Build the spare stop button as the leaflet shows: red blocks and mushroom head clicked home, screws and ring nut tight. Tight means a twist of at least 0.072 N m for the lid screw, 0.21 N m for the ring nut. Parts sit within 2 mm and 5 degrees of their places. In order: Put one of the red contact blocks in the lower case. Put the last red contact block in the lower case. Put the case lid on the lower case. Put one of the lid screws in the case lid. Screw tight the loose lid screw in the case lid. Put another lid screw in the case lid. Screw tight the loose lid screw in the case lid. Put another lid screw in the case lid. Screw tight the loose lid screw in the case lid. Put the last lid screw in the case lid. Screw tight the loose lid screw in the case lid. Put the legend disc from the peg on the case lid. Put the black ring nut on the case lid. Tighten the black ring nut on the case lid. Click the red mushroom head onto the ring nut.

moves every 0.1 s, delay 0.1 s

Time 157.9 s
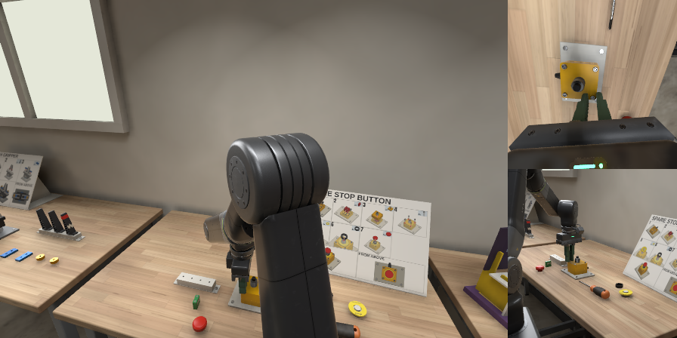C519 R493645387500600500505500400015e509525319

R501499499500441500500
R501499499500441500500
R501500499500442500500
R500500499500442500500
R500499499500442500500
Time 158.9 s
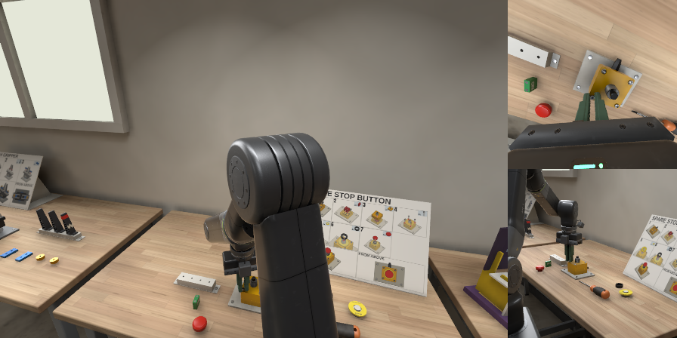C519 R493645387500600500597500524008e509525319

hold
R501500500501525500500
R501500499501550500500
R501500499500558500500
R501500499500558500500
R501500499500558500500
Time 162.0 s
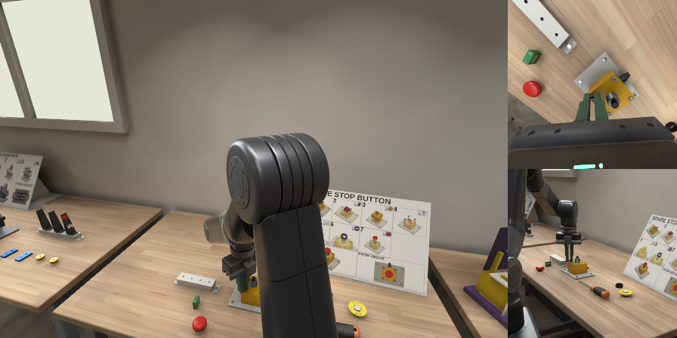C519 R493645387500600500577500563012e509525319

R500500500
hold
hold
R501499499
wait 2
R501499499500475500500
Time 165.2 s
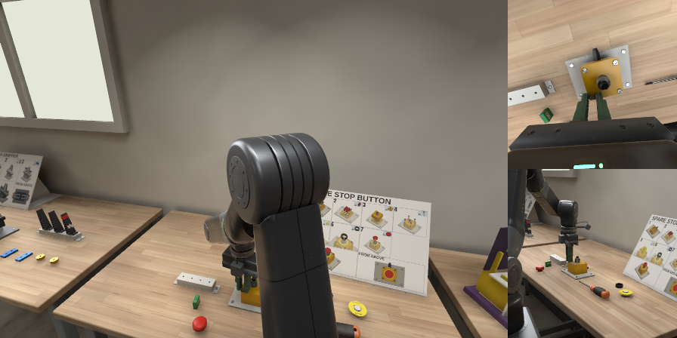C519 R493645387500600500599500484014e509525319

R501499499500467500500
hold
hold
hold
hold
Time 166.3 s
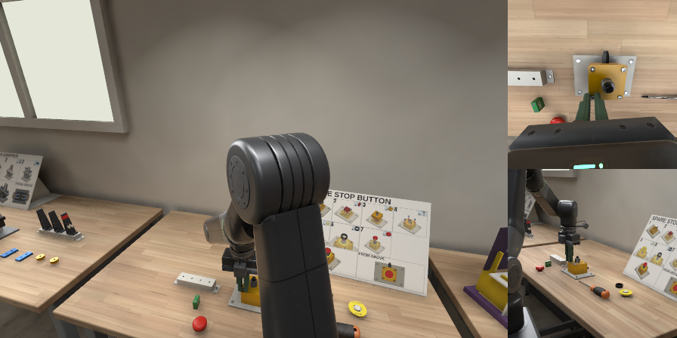C519 R493645387500600501597500476008e509525318

R501500499500558500500
R501500499500558500500
R501500499500558500500
R501500499500558500500
R501500499500558500500
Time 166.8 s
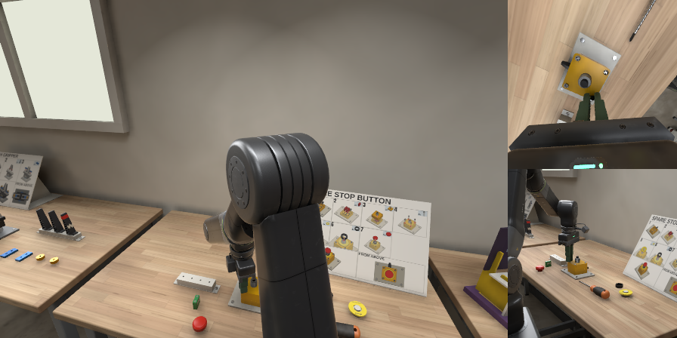C519 R493645387501600500520500402008e509525319

R501500499500559500500
R501500499500559500500
R501500499500558500500
R501500499500558500500
R501500499500558500500
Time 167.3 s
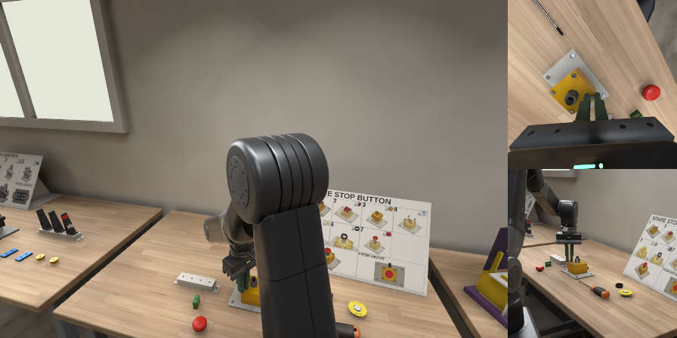C519 R493645387500600499420500439008e509526319

R501500499500558500500
R501500499500558500500
R501500499500558500500
R501500499500558500500
R501500499500558500500
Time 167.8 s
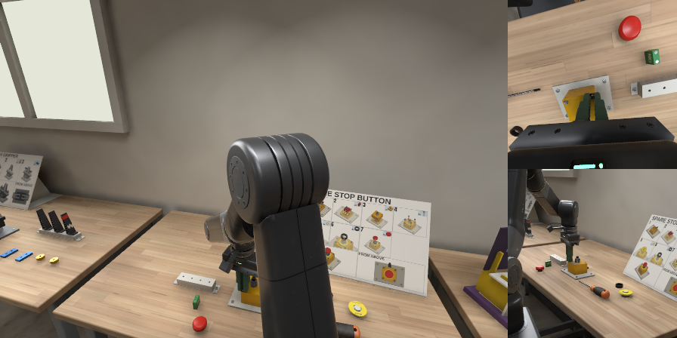C519 R493645387500600499411500545008e509526319

R501500499500558500500
R500500499500559500500
R500500499500559500500
R501500499500558500500
R501500499500558500500
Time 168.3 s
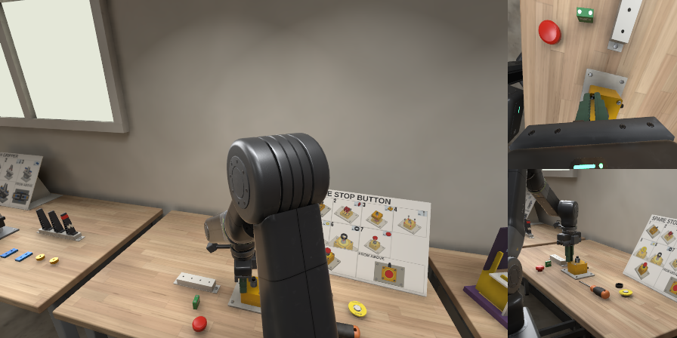C519 R493645387500600500514500599008e509525319

R501500499500558500500
R501500499500554500510
R501500499500533500506
R501500499500511500500
hold
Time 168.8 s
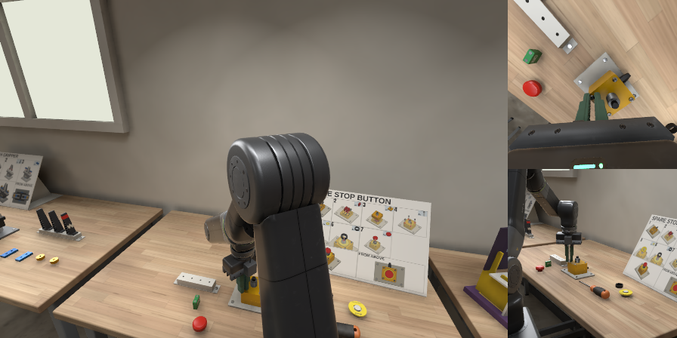C519 R493645387500600500577500563013e509525319

hold
hold
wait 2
R500499500500476500500
R500499500500452500500
R500499499500445500500
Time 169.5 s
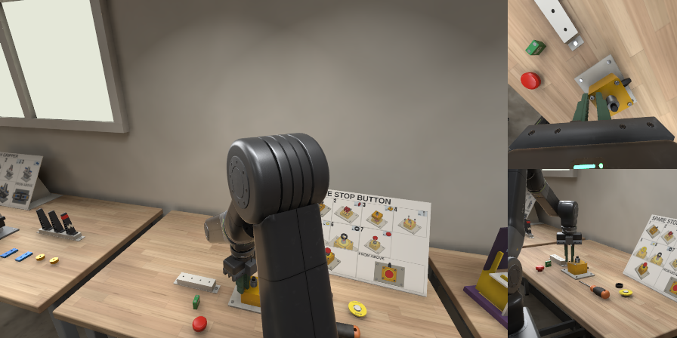C519 R493645387500600500559500581014e509525319

R501499499500445500500
R501499499500444500500
R501500499500444500500
R501500499500444501500
R501499499500444501500
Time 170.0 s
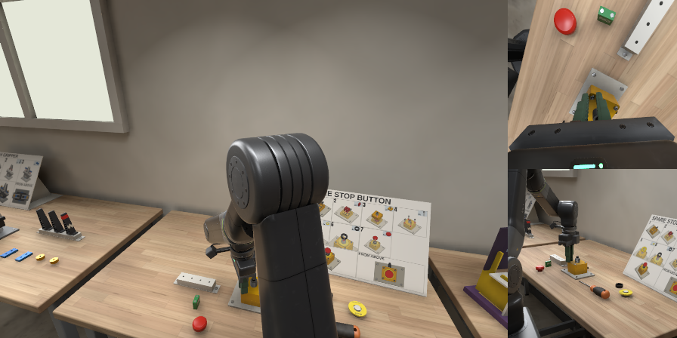C519 R493645387500600500457500590014e509526319

R501499499500444500500
R500499499500444500500
R500500499500444500500
R501500499500444500500
R501499499500444500500
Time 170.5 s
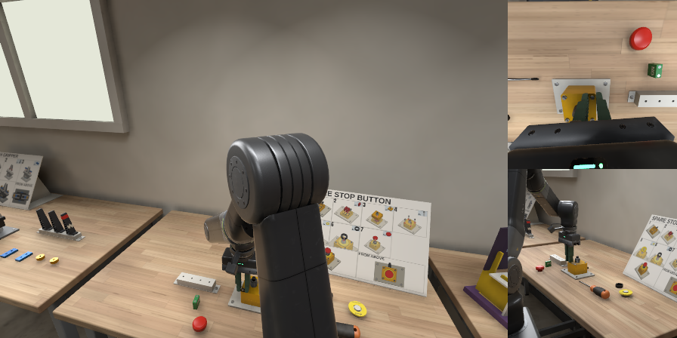C519 R493645387500600499400500504014e509526319

R501499500500448500487
R501499500500468500500
hold
hold
hold
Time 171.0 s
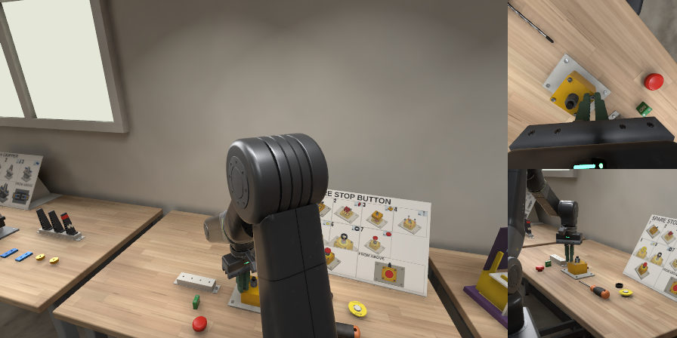C519 R493645387500600499416500446008e509526319

hold
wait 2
R501499499501524500500
R501499499501548500500
R501499499500555500500
R500499499500555500500
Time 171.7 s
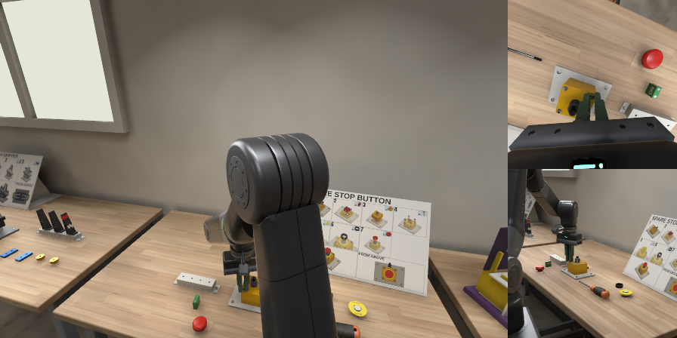C519 R493645387500600500400500491008e509525319

R500499499500556500500
R500499499500556501500
R500499499500556501500
R500499499500556500500
R500499499500556500500
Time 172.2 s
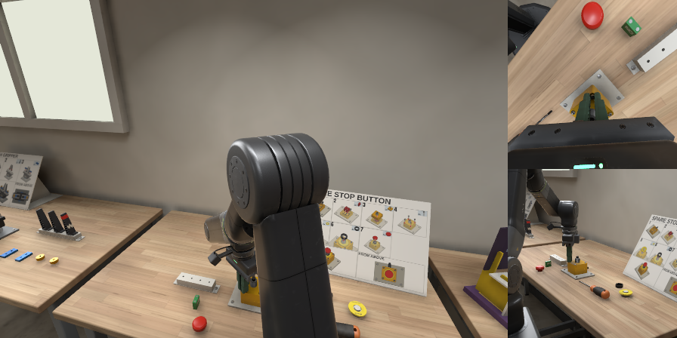C519 R493645387500600499454500589008e509526319

R500499499501556500500
R500499499501556500500
R500499499500556500500
R501499499500556501500
R501499499501552500510
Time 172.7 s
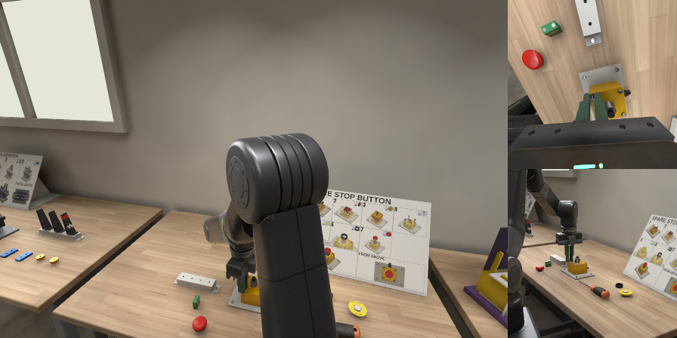C519 R493645387500600500547500588008e509526319

R501499499500532500506
R501499499500511500500
hold
hold
hold
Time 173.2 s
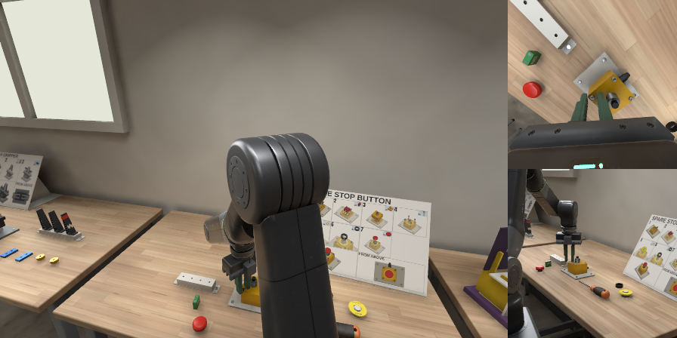C519 R493645387500600500578500563014e509525319

hold
hold
R501490499
R504480499500498500507
R519479497501488499500
R536483496503478498515
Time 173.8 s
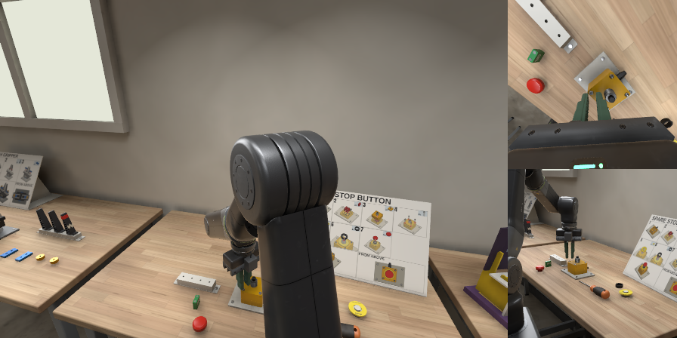C519 R495640387500600501575499566014e510524316

R549491494503471496500
R555500494503466495513
R557504494503464494500
R558503494503464493509
R559503494503464492500
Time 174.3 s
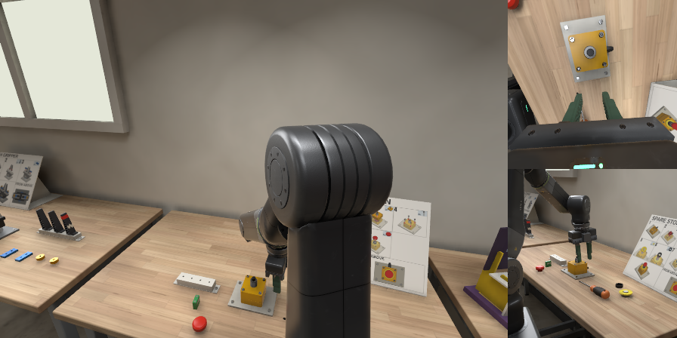C519 R523638385506599508523490597046e520521309

R558504494502465492508
R558504493501465491500
R558503493501465490509
R558503494500465489500
R558504494500466489506
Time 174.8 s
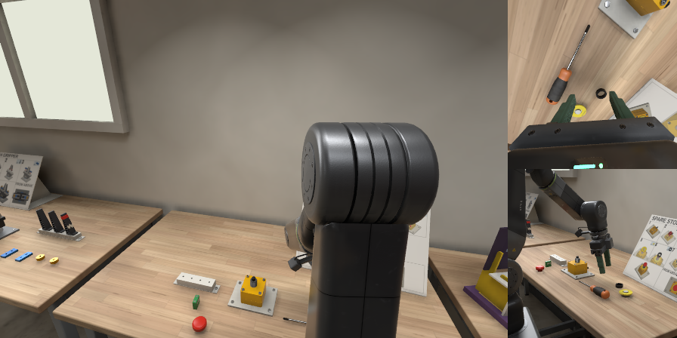C519 R555639382512598518455489589063e528520306

R553509495499469490500
R545514496499473490500
R529518499500483493500
R513519501500494497500
R504512501500499499500
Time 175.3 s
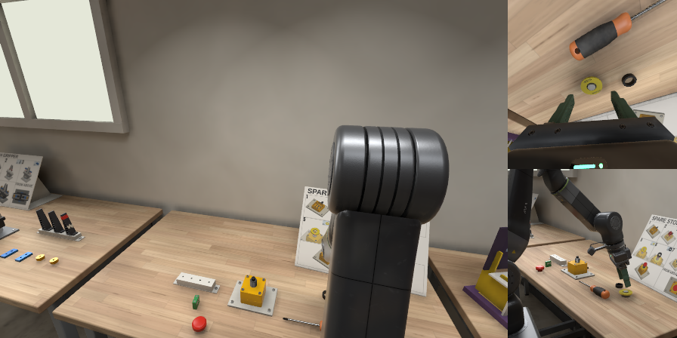C519 R577647381517596524419499559069e536522312

R500504500
hold
hold
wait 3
R499500500
hold
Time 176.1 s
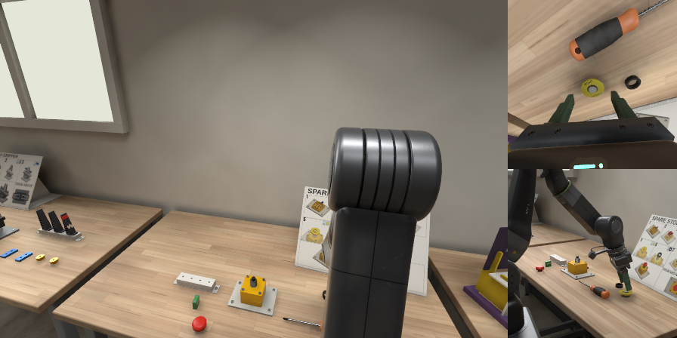C519 R578649381517596524419500559069e537523315

hold
hold
R500505501
R501512502500500500495
R501514502
R501512501
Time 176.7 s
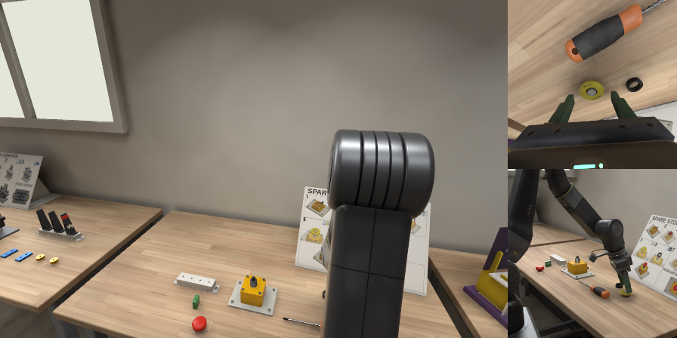C519 R578652382517596524419500559069e538524318

R501507500
R500502499500500500496
hold
R500499499500500499495
hold
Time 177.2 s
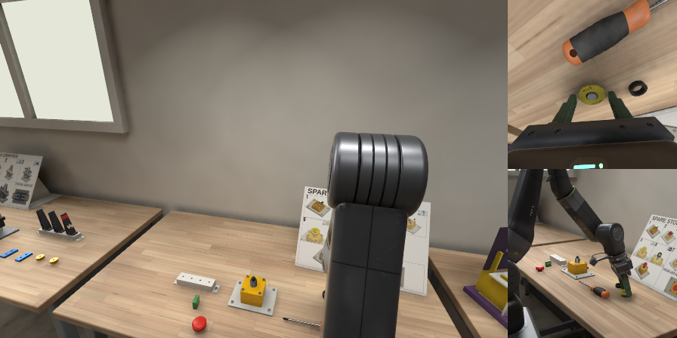C519 R578655382517596524419500559055e539525321

R499499499500500500495
hold
R500499500500500500495
R500500500
R500500499501500500495
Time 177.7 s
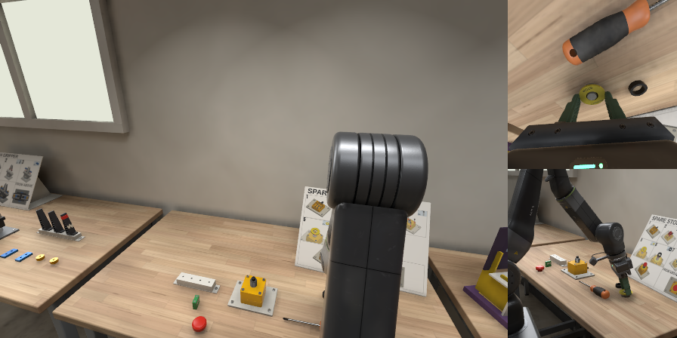C519 R578655382518596524419501559046e539525321

hold
hold
hold
R500489500
R497478500
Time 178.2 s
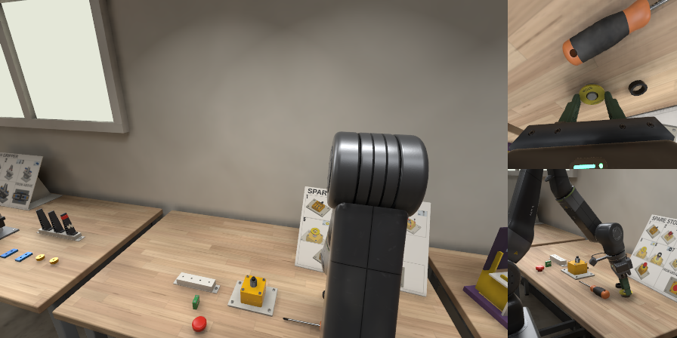C519 R578655382518595524419500559045e539525321

R483472502
R467472504
R453479507
R444487508
R441491509
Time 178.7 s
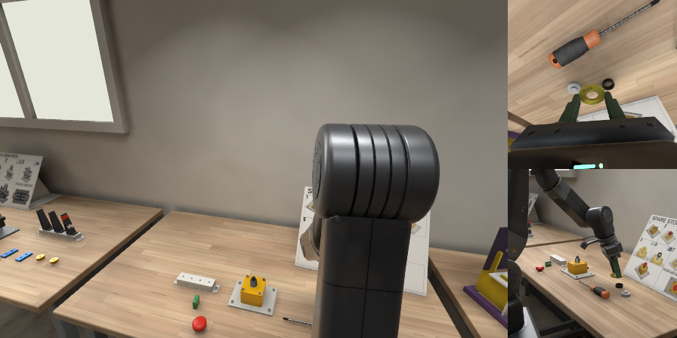C519 R562642384518595524419501559045e531521310

R441492509
R441492509
R441492509
R441492509
R441492509
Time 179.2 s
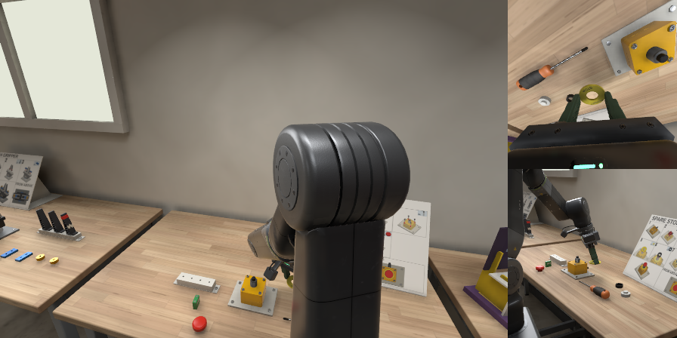C519 R526636389519595524419501559045e520520306

R443492509
R448494508
R462501506
R478507503
R491506502
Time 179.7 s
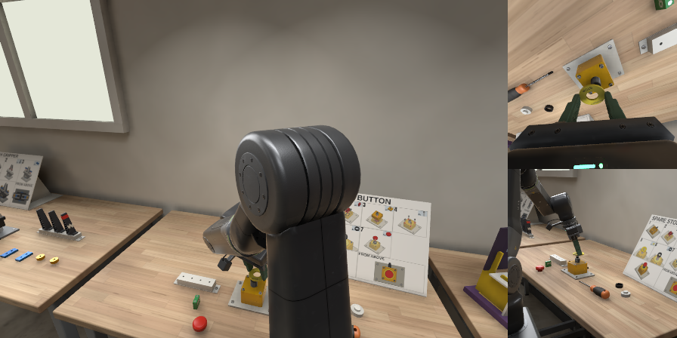C519 R503635392518595524419501559045e513521309

R498502500
hold
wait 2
R501500500
hold
R502500500
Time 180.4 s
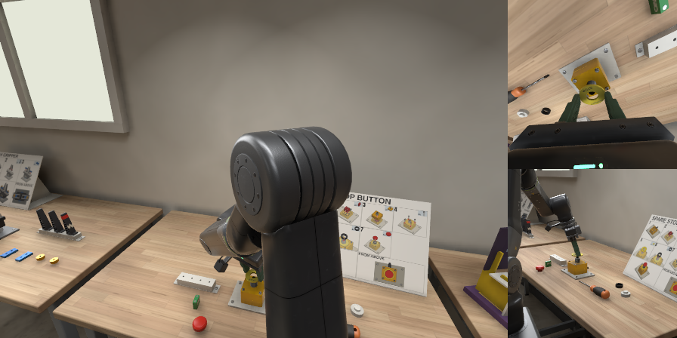C519 R501636393518595524419500559045e511522310

hold
hold
hold
R501505499
R501510499
R501510499499500500500
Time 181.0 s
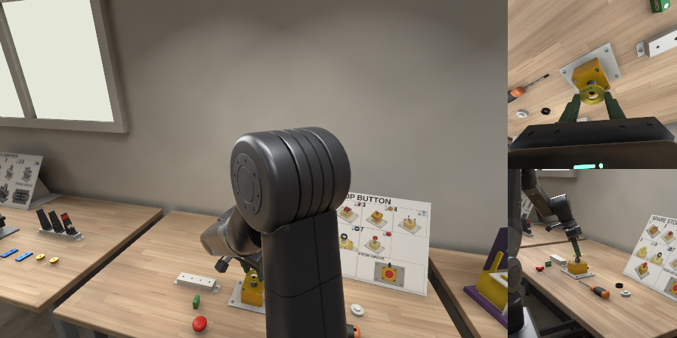C519 R501637393518595524419500559045e511522311

R501509499
R501510500
R501511500
R501508500
R501506500
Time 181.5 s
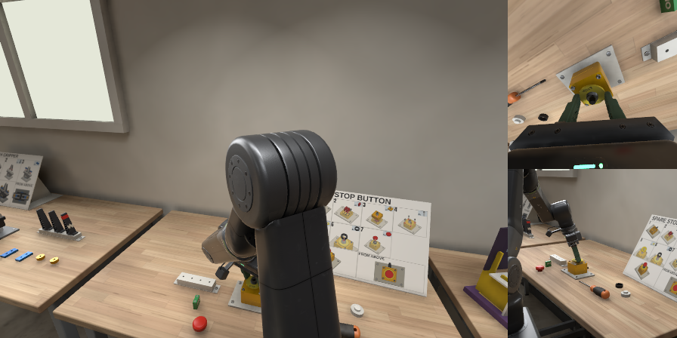C519 R501644393518596523419501559046e509524315

hold
hold
R501500499500500500511
hold
hold
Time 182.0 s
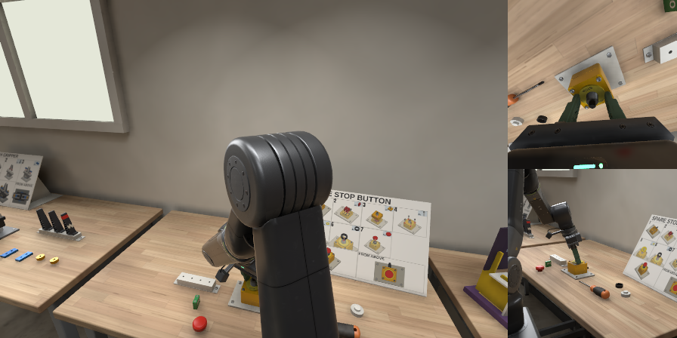C519 R501645393518596523419501559046e509524316

hold
hold
hold
R501490500
R501479500
R505470499499497499500
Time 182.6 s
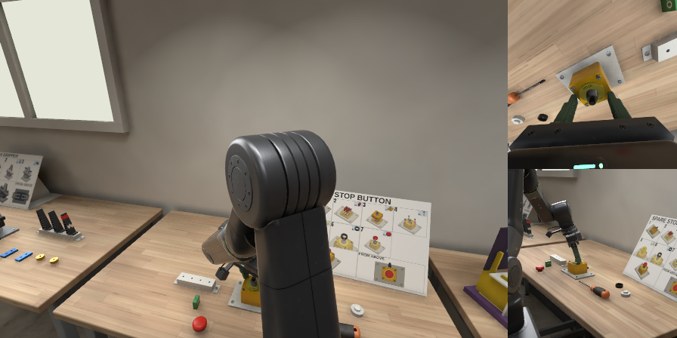C519 R502642393518596523419501559057e509524315

R511469499498491499500
R526483499493476497500
R541500500489462495500
R548510501488457496500
R548512500488457497497
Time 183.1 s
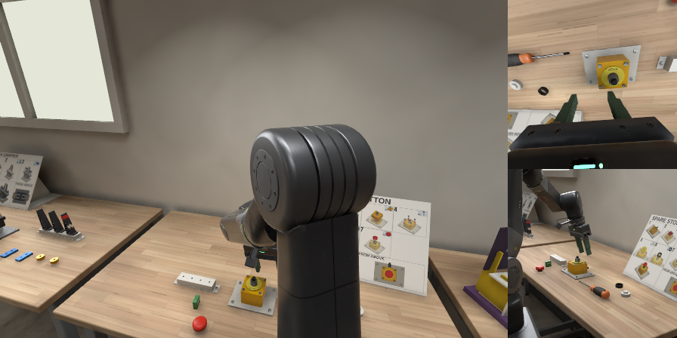C519 R515634393514597519402510518057e516521309

R547512499490456497500
R546512499491456498500
R547512499491456499500
R548513500492454499500
R548514500493454500500
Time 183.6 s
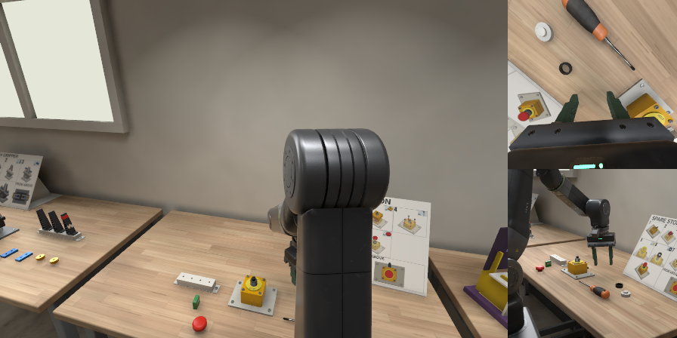C519 R541641394505600508423509437054e525523318

R546516499493456501500
R537518499495464502500
R521520499497479501500
R508517499499491500500
R502509499
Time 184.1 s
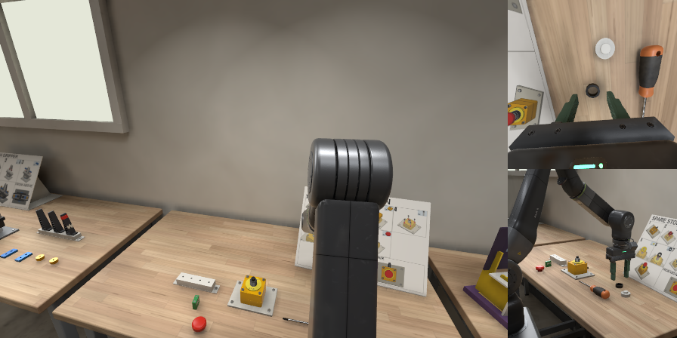C519 R560652394500600500475500403054e535530331

hold
hold
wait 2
R499499499
R498498498
hold
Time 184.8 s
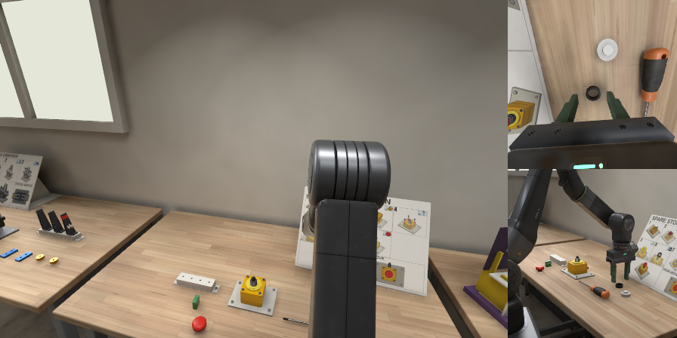C519 R560652394500600500475500403054e535530332

hold
hold
R500506499500499500497
R499512499500499500490
R499514499500499500500
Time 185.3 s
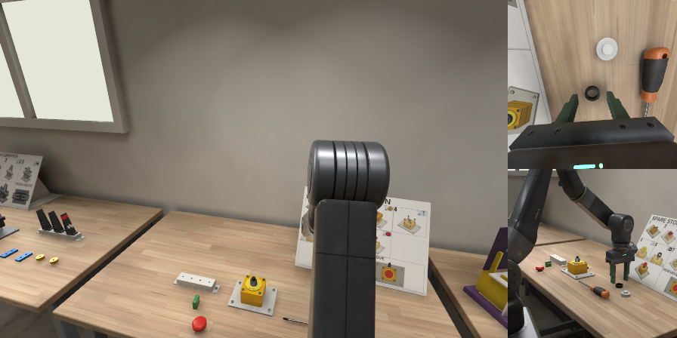C519 R560654394500600500475500403054e535530332

R500512499
R500507499
hold
hold
R500499499500500500460
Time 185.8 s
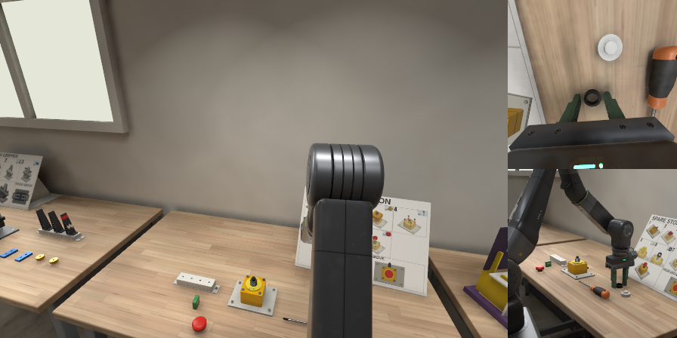C519 R559658394500600500476500403044e535532336

R500499499500500500460
R500499499500500500490
R500499499500500500490
R500499499500500500490
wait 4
R500488499
R498477499501497500500
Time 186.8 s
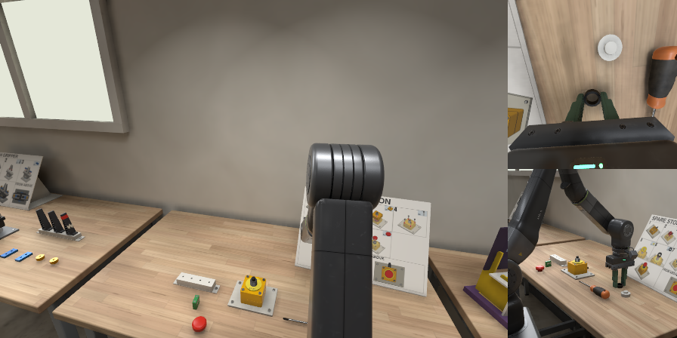C519 R559656394500600499476499403031e535531334

R485470498501485500500
R469469498500471500500
R456475499500459500500
R449484499500452500500
R447487498500450500500
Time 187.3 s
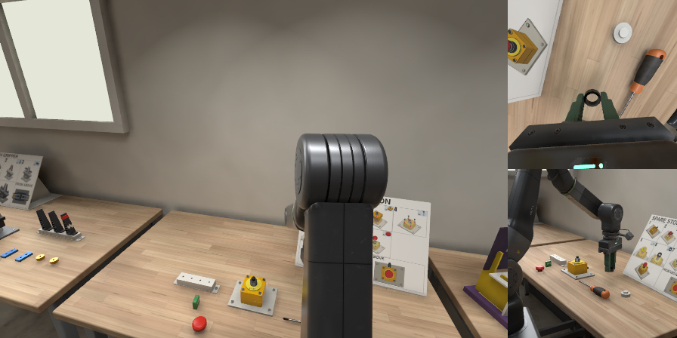C519 R541643393501600500536500407031e527525323

R447487497500449500500
R447487498500449501500
R447487498499449501500
R448487499499450501500
R452489499500453501500
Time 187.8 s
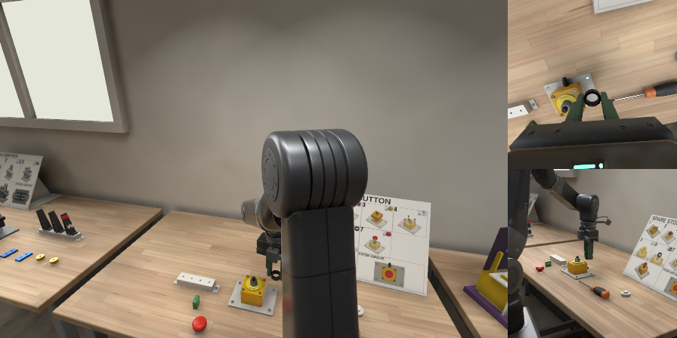C519 R515636392501600500595499469031e519524318

R464497499501465501500
R478504498500478501500
R490505499500490501500
R498502500500497500500
R501500499500500500500
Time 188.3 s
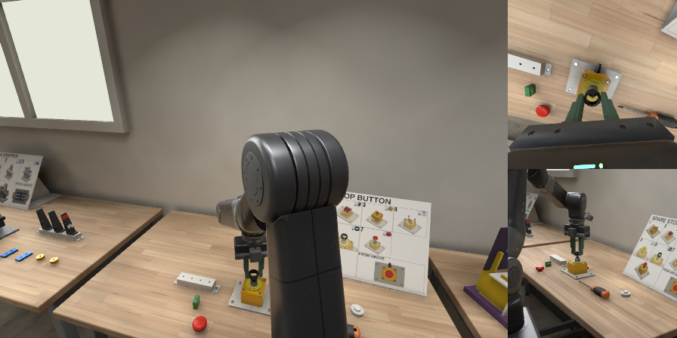C519 R501636392500600500599500516031e513524317

hold
R501500499
R501504499
R501508499
R501509499
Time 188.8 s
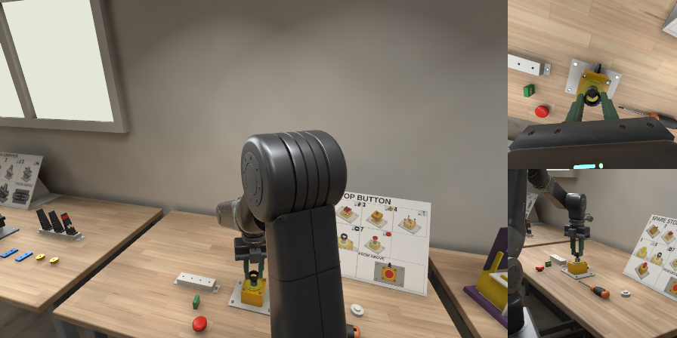C519 R501638392500600500599500516031e513524317

R501507499
R500506499
R500506499
R501506499
R501505499
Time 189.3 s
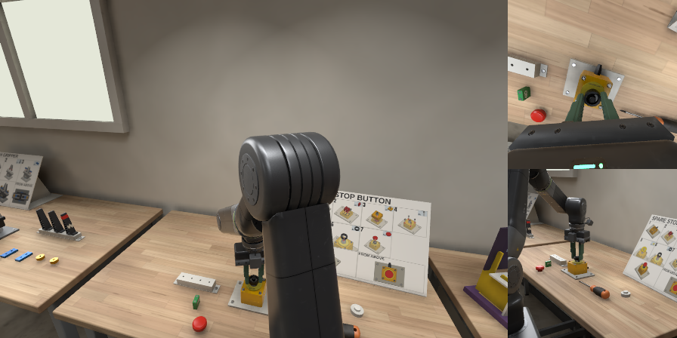C519 R501642391500600500599500516031e512525320

R500503499
hold
hold
R500501499500525500500
R500501499500550500500
R500501499500558500500
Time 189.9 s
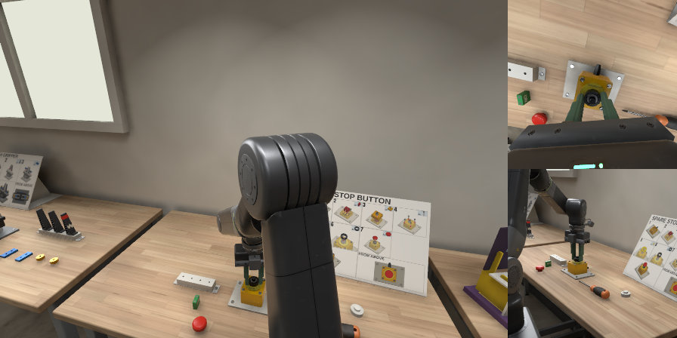C519 R501643392500600500600500500031e512526321

R500501499500559500500
R500501499500559500500
R500500499500559500500
R500500499500559500500
R500500499500559500500
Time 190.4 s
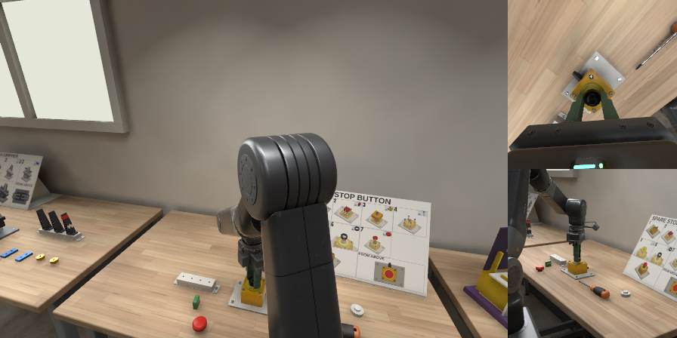C519 R500643392500600500544500410031e512526321

R501500499500558500500
R501500499500558500500
R501500499500558500500
R501500499500558500500
R501500499500558500500
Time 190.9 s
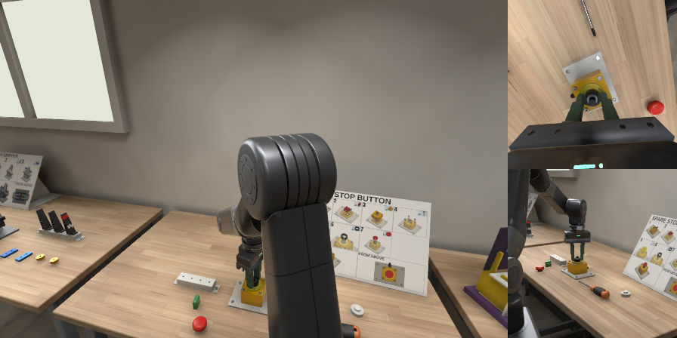C519 R501643392500600500438500421031e512526321

R501500499500559500500
R501500498500559500500
R501500498500558500500
R501500498500558500500
R501500498500558500500
